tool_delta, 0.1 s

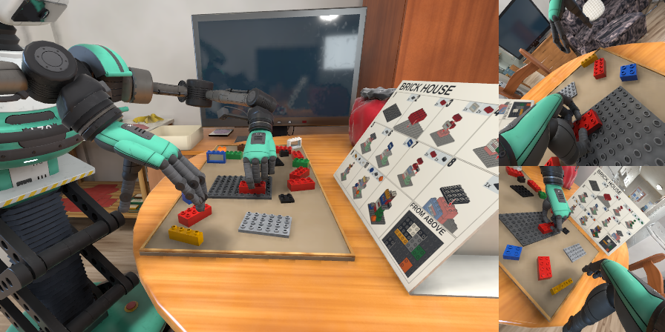R -145 187 356, 0 100 0, 99 0 17, 96, tips 15 -12 123, 21 106 124, 4 106 125, -13 107 122, -28 104 102. L 4 260 563, 1 100 -1, 13 1 99, 8, tips 18 -31 105, 18 -63 106, 6 -45 63, -10 -43 55, -22 -42 50. Base. Camera 287, -1 34 94, 100 3 0

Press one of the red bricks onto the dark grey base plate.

R499502501500500500500 L501500516498501501492t499497499i501506499m500500500r500501500l500500500 B500500500
